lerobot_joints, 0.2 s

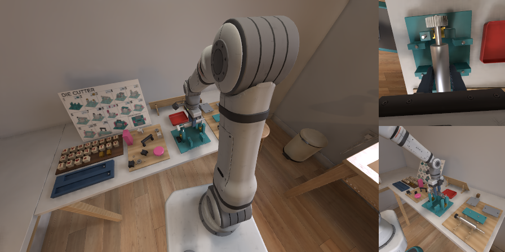R joints -4 13 121 0 47 80, 480 25 130, 0 0 -100, 97 24 0, 29. Torso joints 428. Base. Camera 1 135 657, 65 -13 -75, -19 -98 0
{"j1.pos": -3.5, "j2.pos": 12.8, "j3.pos": 120.6, "j4.pos": -0.1, "j5.pos": 46.7, "j6.pos": 79.6, "grip.pos": 27, "t1.pos": 428.1, "forward.pos": 0.0, "left.pos": 0.0, "turn_left.pos": 0.0}

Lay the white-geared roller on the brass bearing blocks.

{"j1.pos": -3.4, "j2.pos": 13.1, "j3.pos": 120.7, "j4.pos": -0.1, "j5.pos": 46.4, "j6.pos": 79.3, "grip.pos": 0, "t1.pos": 428.3, "forward.pos": 0.1, "left.pos": 0.0, "turn_left.pos": 0.0}
